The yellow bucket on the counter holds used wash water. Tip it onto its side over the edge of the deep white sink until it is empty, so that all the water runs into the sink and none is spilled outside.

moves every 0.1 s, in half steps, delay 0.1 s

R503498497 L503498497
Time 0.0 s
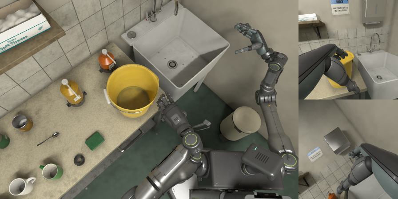C567 R629720429400507505502460592114t518487647i525624648m505625649r485625645l467623622e706808384 L545743345512577563570538440114t518513647i525376648m505376649r485375645l467377622e498732235

R503496497 L503496497
R503492497e500494500 L503492497e500492503
R503484497e499488499 L503484497e499484504
R501476499e499478499 L501474499e497476506
R503466497e499470499 L501466499e497466506
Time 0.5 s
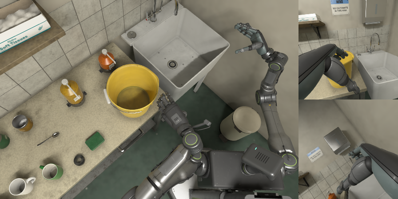C567 R629719429400507505502461592114t518487647i525624648m505625649r485625645l467623622e706807384 L545742345512577563570538440114t518513647i525376648m505376649r485375645l467377622e498731235

R503458497e499462499 L503458497e499458504
R503450497e499452499 L503450497e499448504
R501442496e497446500 L501442496e500442503
R501434496e499438501 L501434496e503438500
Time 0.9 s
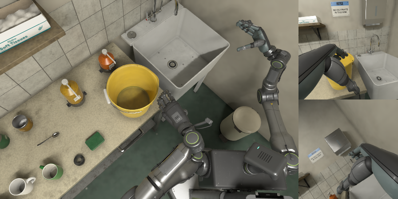C567 R629713429400507505502460592114t518487647i525624648m505625649r485625645l467623622e706799384 L545735345512577563570538440114t518513647i525376648m505376649r485375645l467377622e498723235

R500428497e499432501 L503428497e507436499
R503430497e499434501 L503430497e507436499
R503432497e500436500 L503432497e506436500
R503438497e500442500 L501438499e500440503
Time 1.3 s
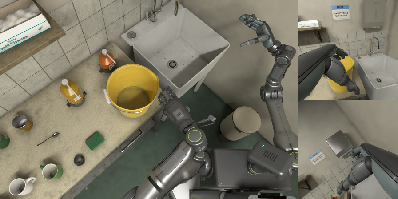C567 R629702429400507505502460592114t518487647i525624648m505625649r485625645l467623622e706789384 L545725345512577563570538440114t518513647i525376648m505376649r485375645l467377622e499714234

R503440497e500444500 L501440499e500442503
R503444497e500448500 L501444499e499444504
R503446497e499450499 L503446497e499444504
R503444497e499448499 L503444497e499442504
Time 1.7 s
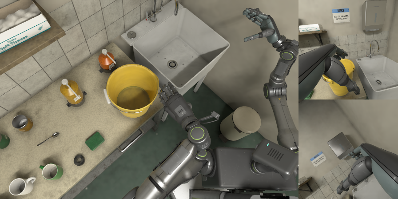C567 R629693429400507505502461592114t518487647i525624648m505625649r485625645l467623622e706780384 L545716345512577563570538440114t518513647i525376648m505376649r485375645l467377622e499705234

R503440497e497444500 L503440497e500440503
R503440497e497444500 L501440496e499442504
R503442497e497444500 L501442496e499442504
R503440497e500444500 L501440496e500442503
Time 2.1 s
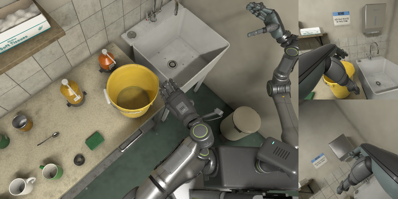C567 R629685429400507505502460592114t518487647i525624648m505625649r485625645l467623622e706773384 L545708345512577563570538440114t518513647i525376648m505376649r485375645l467377622e500698234

R503440497e497444500 L503440497e500442503
R503440497e497444500 L503440497e500440503
R501442496e497446500 L503442497e499440504
R501444496e499448499 L503444497e497442506
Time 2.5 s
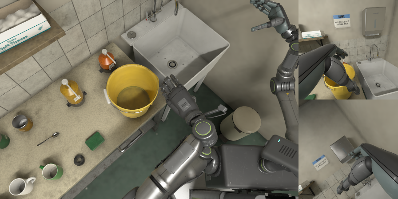C567 R629675429400507505502461592114t518487647i525624648m505625649r485625645l467623622e706762384 L545698345512577563570538440114t518513647i525376648m505376649r485375645l467377622e500687234

R501444496e499448499 L503444497e497442506
R503440497e500444500 L503440497e500440503
R503440497e500444500 L503440497e500440503
R503440497e500444500 L503440497e499440504
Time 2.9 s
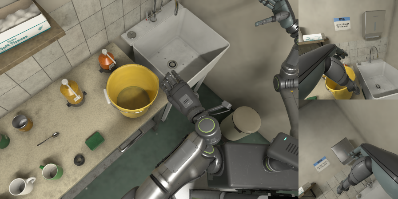C567 R629668429400507505502461592114t518487647i525624648m505625649r485625645l467623622e706755384 L545690345512577563570538440114t518513647i525376648m505376649r485375645l467377622e499680234

R503440497e500444500 L503440497e499440504
R503442497e499444499 L503442497e497440506
R503440497e499444499 L503440497e499440504
R503438497e500442500 L503438497e500440503
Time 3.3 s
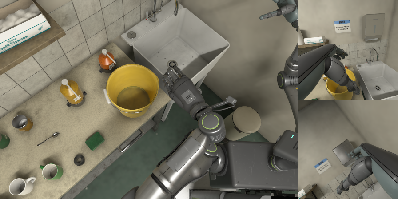C567 R629657429400507505502461592114t518487647i525624648m505625649r485625645l467623622e706744384 L545680345512577563570538440114t518513647i525376648m505376649r485375645l467377622e499669234

R503440497e500444500 L501440496e499442504
R503440497e500444500 L501440496e500442503
R503442497e500446500 L503442497e499442504
R501442496e499446499 L503442497e499440504
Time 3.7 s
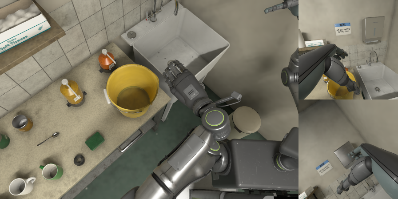C567 R629648429400507505502461592114t518487647i525624648m505625649r485625645l467623622e706735384 L545671345512577563570538440114t518513647i525376648m505376649r485375645l467377622e499660234

R503440494e499444499 L503440497e499438504
R503440494e499444499 L503440497e499438504
R504440496e500444500 L503440497e499440504
R503442497e500444500 L503442497e499442504
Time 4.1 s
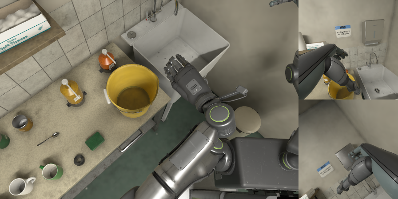C567 R629639429400507505502460592114t518487647i525624648m505625649r485625645l467623622e706726384 L545662345512577563570538440114t518513647i525376648m505376649r485375645l467377622e499651234

R503442497e500446500 L503442497e499442504
R503442497e497444500 L503442497e499442504
R503442497e499444499 L503442497e499442504
R503444497e499448499 L503444494e497442506
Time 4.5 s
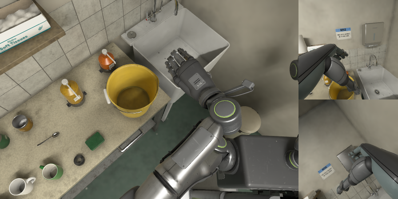C567 R629631429400507505502461592114t518487647i525624648m505625649r485625645l467623622e706719384 L545654345512577563570538440114t518513647i525376648m505376649r485375645l467377622e499644234

R503450497e499454499 L503450494e491444508
R503458497e499460499 L503458497e490450510
R503466497e499470499 L503466497e493460510
R503476497 L503476497e496472507
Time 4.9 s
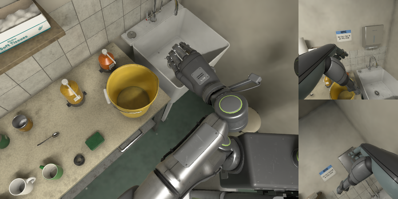C567 R629623429400507505502460592114t518487647i525624648m505625649r485625645l467623622e706710384 L545645345512577563570538440114t518513647i525376648m505376649r485375645l467377622e498634235

L503484497
hold
hold
hold
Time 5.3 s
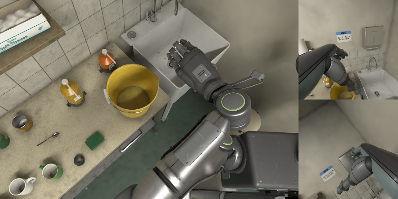C567 R629621429400507505502461592114t518487647i525624648m505625649r485625645l467623622e706709384 L545643345512577563570538440114t518513647i525376648m505376649r485375645l467377622e498632235

hold
R503494497 L503494497
R504484496e500488500 L503486497e500486503
R504470496e500474500 L503472497e499470504
R503452494e500456500 L503454494e499454504
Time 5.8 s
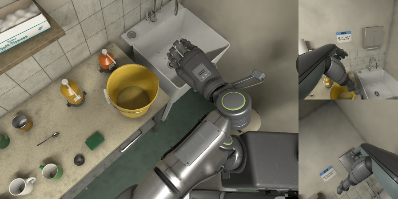C567 R629620429400507505502461592114t518487647i525624648m505625649r485625645l467623622e706708384 L545642345512577563570538440114t518513647i525376648m505376649r485375645l467377622e498632235

R503436494e499440501 L503436494e503442500
R501430496e499434501 L503430494e507436499
R503432497e499436501 L503432497e506436500
R503438497e499442501 L503438497e503438503
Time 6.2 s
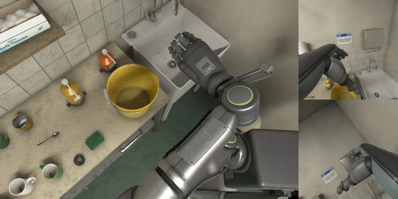C567 R629610429400507505502460592114t518487647i525624648m505625649r485625645l467623622e706700384 L545633345512577563570538440114t518513647i525376648m505376649r485375645l467377622e499625234

R503440497e500444500 L503440497e501440504
R503442497e499446499 L503442497e499442504
R503442497e499446499 L503442497e499442504
R503444494e499446499 L503442494e499442504
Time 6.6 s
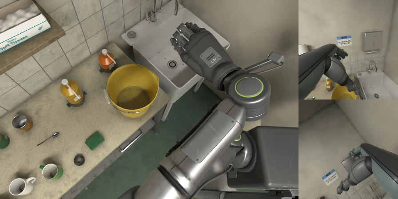C567 R629601429400507505502461592114t518487647i525624648m505625649r485625645l467623622e706690384 L545624345512577563570538440114t518513647i525376648m505376649r485375645l467377622e499615234

R503444494e499448499 L503442494e497442506
R504450496e499454499 L504450496e493444510
R504462496e499466499 L503464497e490454513
hold
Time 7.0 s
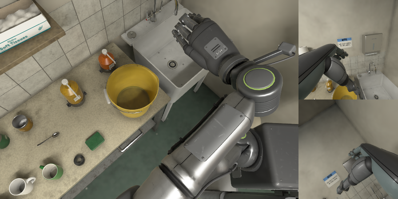C567 R629592429400507505502460592114t518487647i525624648m505625649r485625645l467623622e706680384 L545615345512577563570538440114t518513647i525376648m505376649r485375645l467377622e499605235

hold
hold
R503496497
hold
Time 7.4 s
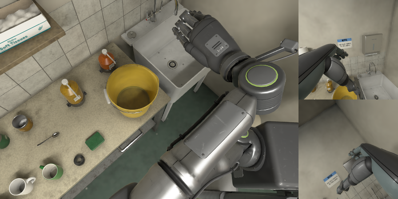C567 R629592429400507505502461592114t518487647i525624648m505625649r485625645l467623622e706680384 L545614345512577563570538440114t518513647i525376648m505376649r485375645l467377622e498604235

hold
L504492499497504497500t500499500i500501500m500501500r500501500l500501501
L506486503493508496500t500496501i500505501m500505500r500505500l500503502
L508482511486518489500t500492501i500508501m500508500r500508500l500506503
L510480519478526483500t500492501i500509500m500510500r500510500l500507504
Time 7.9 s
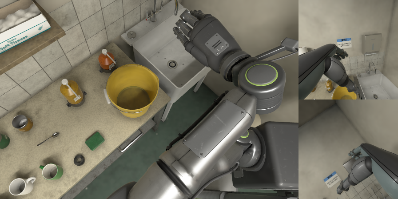C567 R629591429400507505502460592114t518487647i525624648m505625649r485625645l467623622e706679384 L545614345514578562570537438114t518511647i525378649m505377649r485377645l467378623e497604236

L514484523469536477500i500504500m500505500r500505500l500504502
L515490527465542473500t500496500i500503500m500505500r500505500l500503501
L521500524464546471500t500497500i500503500m500504500
L524508521464548471500t500499500i500500499m500501500r500503500
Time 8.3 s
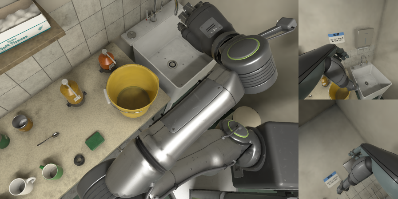C567 R629592429400507505502461592114t518487647i525624648m505625649r485625645l467623622e706679384 L547612348532583546561519423098t518503648i525386649m505386649r485386645l467386627e488607249

L528516514464550471500t500492501i500504500m500502500
L531522512462550473500t499500500i500501500m500501500
L531526506464552471500t500499500i500503501
L531526503465550473500t500492500i500506501m500503500e468546601
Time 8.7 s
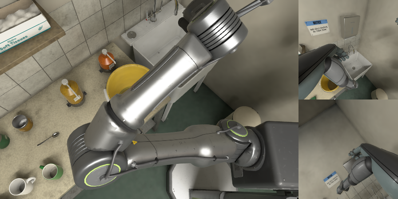C567 R629592429400507505502461592114t518487647i525624648m505625649r485625645l467623622e707679384 L552614351554582517539494408090t518497649i525390649m505389649r485389645l467387627e479614268

L527522499471542476500t500501499i500499500m500499500e475540580
L518518496476532481500t500497500i500501500m500501500e485532559
L514512492483524486500t500505499i500496499m500499500l500501501e478556592
L514510492486522489500e478564606
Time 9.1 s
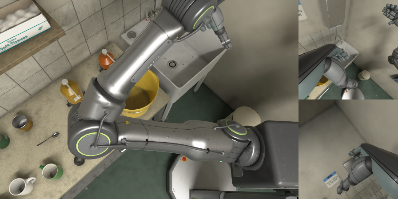C567 R629592429400507505502461592114t518487647i525624648m505625649r485625645l467623622e707679384 L556618350566575489514473405088t518496648i525391650m505390649r485389645l467387627e474620281

L513512493486522489500m500499500l500500501e485556593
L514518495480528486500e491548576
L519524490475538480500e492556581
L521526485468546476500e495572592
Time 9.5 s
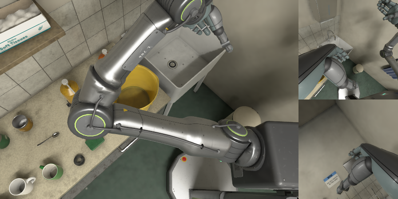C567 R629592429400507505502461592114t518487647i525624648m505625649r485625645l467623622e707679384 L559620349569567472497463407091t518499648i525389649m505389649r485389645l467389628e471630297

L520526480465550473500e497584603
L516526479464550471500e502590605
L512524478464552471500
L507522476465552470500
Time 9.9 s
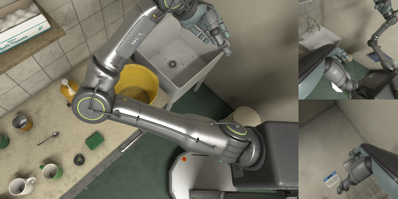C567 R629592429400507505502461592114t518487647i525624648m505625649r485625645l467623622e707679384 L561623345566549443468450420092t518499648i525389649m505389649r485389645l467389628e470642311

L503520475464552468500
L497520475465552470500
L492518474465552470500
L486516477465552470500
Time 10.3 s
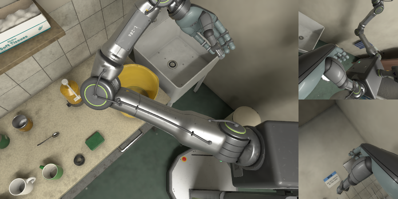C567 R629592429400507505502461592114t518487647i525624648m505625649r485625645l467623622e707679384 L561626341552525418439444444092t518499648i525389649m505389649r485389645l467389628e473658325

L482516479465550470500
L476516481465550470500
L469516483465552470500
L463518485465552470500
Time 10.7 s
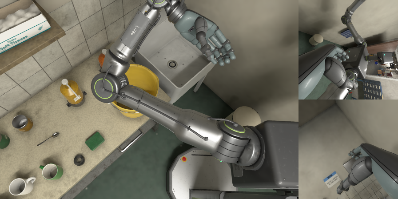C567 R629592429400507505502461592114t518487647i525624648m505625649r485625645l467623622e707679384 L556627337530500405418448474092t518499648i525389649m505389649r485389645l467389628e478674335

L458520488465552467500
L452522494466552468500
L446524497466552468500
L442528501466552468500
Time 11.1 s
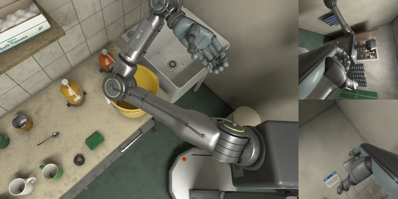C567 R629592429400507505502461592114t518487647i525624648m505625649r485625645l467623622e707679384 L549629336504481402408460504092t518499648i525389649m505389649r485389645l467389628e483688340

L438532505466552468500
L435538511466554468500
L432542513468554467500
L428548518469554469500
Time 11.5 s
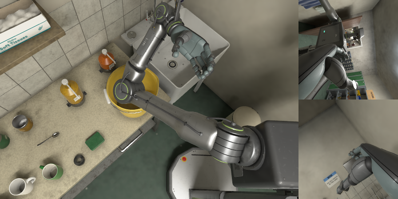C567 R629591429400507505502461592114t518487647i525624648m505625649r485625645l467623622e707679384 L536634337469464412410483539092t518499648i525389649m505389649r485389645l467389628e494709343

L426554522469554469500
L423562525471554467500
L422570526471554467500
L422578529472554466500
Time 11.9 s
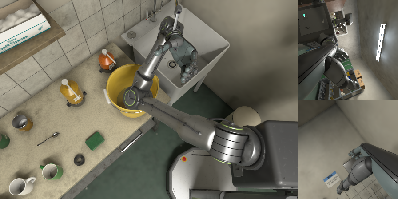C567 R629591429400507505502461592114t518487647i525624648m505625649r485625645l467623622e706679384 L524641341442459430422504562092t518499648i525389649m505389649r485389645l467389628e501722341

L420584530472556466500
L420594533475556466500
L420602533475556466500
L419610532478556466500
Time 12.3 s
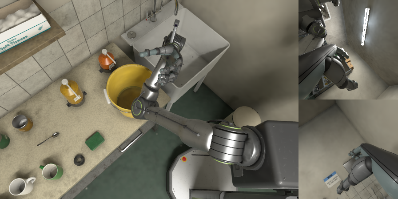C567 R629591429400507505502461592114t518487647i525624648m505625649r485625645l467623622e706679384 L510654348418463457446527580092t518499648i525389649m505389649r485389645l467389628e509737334

L420616530479556464500
L422622526481556463500
L425628523481556463500
L428632518483556463500
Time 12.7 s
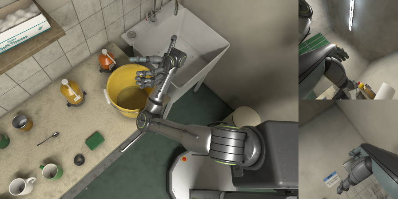C567 R629591429400507505502461592114t518487647i525624648m505625649r485625645l467623622e706679384 L496673355404477488478545587092t518499648i525389649m505389649r485389645l467389628e514749321

L431634512485554464500
L432636505488554462500
L434638498488554462500
L435636491489556460500
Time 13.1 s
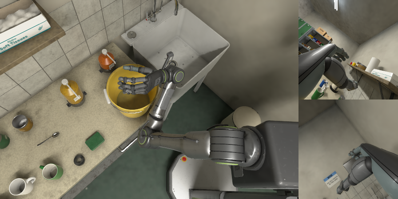C567 R629591429400507505502460592114t518487647i525624648m505625649r485625645l467623622e706679384 L482698359403499522518553583092t518499648i525389649m505389649r485389645l467389628e514757297

L438634482491556459500
L441628474491556456500
L444620465491554456500
L454602461489548457500
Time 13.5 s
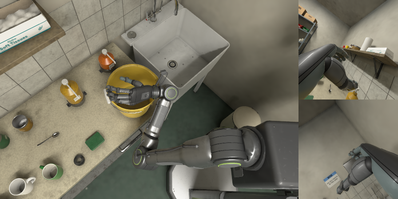C567 R629591429400507505502460592114t518487647i525624648m505625649r485625645l467623622e706679384 L473721358416521550553550569092t518499648i525389649m505389649r485389645l467389628e505752271

L465582461489538463500
L479556467490528470500
L489536477493518479500
L497518486495510486500
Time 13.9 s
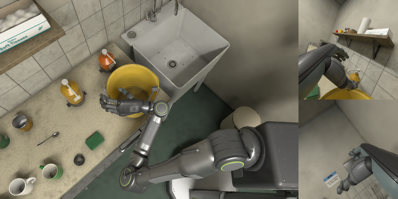C567 R629591429400507505502460592114t518487647i525624648m505625649r485625645l467623622e707679384 L468734354432536564573541555092t518499648i525389649m505389649r485389645l467389628e496741256

hold
hold
hold
hold
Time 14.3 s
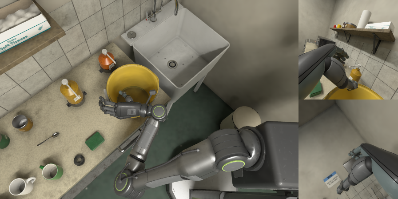C567 R629592429400507505502461592114t518487647i525624648m505625649r485625645l467623622e707679384 L467737353437542566578538550092t518499648i525389649m505389649r485389645l467389628e492736253

hold
hold
L501494496
hold
hold
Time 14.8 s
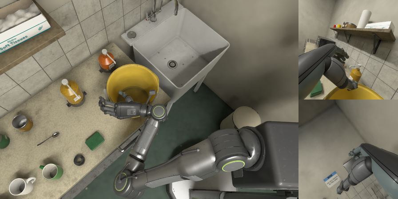C567 R629591429400507505502461592114t518487647i525624648m505625649r485625645l467623622e707679384 L467737352437542565578538550092t518499648i525389649m505389649r485389645l467389628e492736253

L503496497
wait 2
L503502497501500499500t500496500i500503500m500502500r500502500l500503501
L503510497501500496500t500494500i500506500m500505500r500505500l500505502
L500526497502500490500t500494500i500506500m500505500r500505500l500505501
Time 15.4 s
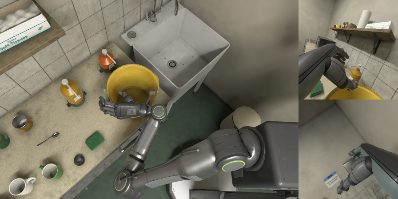C567 R629591429400507505502461592114t518487647i525624648m505625649r485625645l467623622e707679384 L467738352437542566578537550086t518496648i525392649m505391649r485391645l468393630e492736253

L500538497503500486500t500494500i500506500m500505500r500505500l499504500
L499548496504498482500t500495500i500506500m500505500r500505500l499504500
L499552496504498479500t500495500i500506500m500505500r500505500l500505500
L500554497504498479500t500495500i500506500m500505500r500505500l500505500
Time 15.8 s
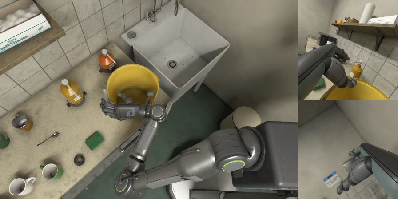C567 R629591429400507505502461592114t518487647i525624648m505625649r485625645l467623622e707679384 L467745352441546566581529552072t518489648i525400649m505398649r485398645l467399630e493737252

L500554497503498480500t500495500i500505500m500505500r500505500l500505500
L500554497503498480500t500495500i500505500m500505500r500505500l500504500
L500552497503498480500t500496500i500505500m500505500r500505500l500505500
L501548496503498480500t500496500i500505500m500505500r500505500l500505500
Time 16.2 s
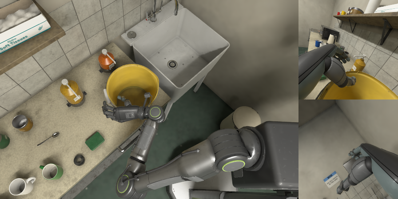C567 R629591429400507505502461592114t518487647i525624648m505625649r485625645l467623622e707679384 L467754353446551567583519553060t518483648i525407649m505404649r485404645l468405630e494738251

L501544496503500483500t500496500i500505500m500505500r500505500l500504500
L501536496502500484500t500496500i500504500m500505500r500505500l500505500
L500528497502500487500t500496500i500504500m500505500r500505500l500505500
L501518499t500496500i500504500m500505500r500505500l500505500
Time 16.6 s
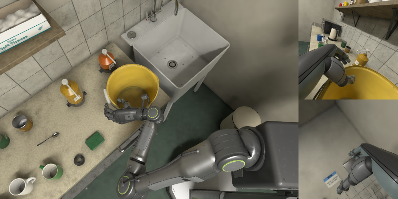C567 R629591429400507505502460592114t518487647i525624648m505625649r485625645l467623622e707679384 L467761352450554567584511554049t518479648i525412649m505411649r485410645l468412630e495738250

L501512499500500494500t500496500i500504500m500505500r500505500l500505500
Lt500496500i500504500m500505500r500505500l500505500
Lt500496500i500504500m500505500r500505500l500505500
Lt500496500i500504500m500505500r500505500l500505500
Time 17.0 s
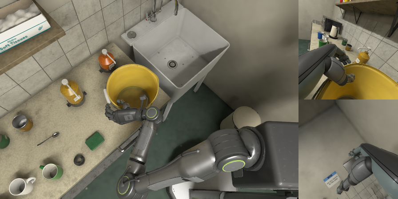C567 R629591429400507505502461592114t518487647i525624648m505625649r485625645l467623622e707679384 L467763352451556567584509554039t518474648i525418649m505417649r485417645l468418630e495738250

Lt500496500i500504500m500505500r500505500l500505500
Lt500496500i500504500m500505500r500505500l500505500
Lt500496500i500504500m500505500r500505500l500505500
Lt500496500i500504500m500505500r500505500l500505500
